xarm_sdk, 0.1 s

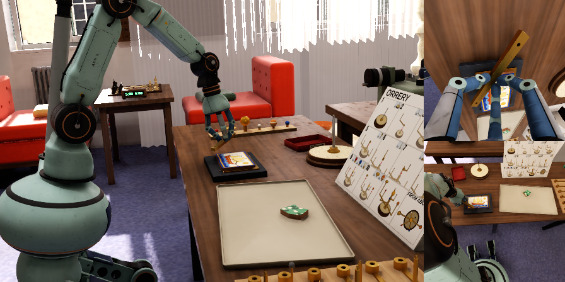R 444 31 842, 17 -13 -98, 74 -63 21, 11, tips 0 -17 146, 8 9 144, -8 8 144. Base. Camera -28 -1465 1243, 27 93 -25, 95 -29 -6
arm.set_servo_cartesian([444.3, 31.2, 842.1, 167.7, -0.3, 49.6])
arm.set_gripper_position(66)
arm.move_thumb(0.0, -16.8, 146.0)
arm.move_index(8.2, 8.7, 143.7)
arm.move_middle(-8.4, 8.4, 144.3)
base.move(0.0, 0.0, 0.0)

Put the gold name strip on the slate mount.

arm.set_servo_cartesian([415.1, -13.3, 842.1, 167.0, 0.0, 65.1])
arm.set_gripper_position(0)
arm.move_thumb(0.0, -8.4, 141.9)
arm.move_index(4.5, 2.9, 140.0)
arm.move_middle(-4.3, 2.1, 140.3)
base.move(-0.1, -0.2, 0.0)
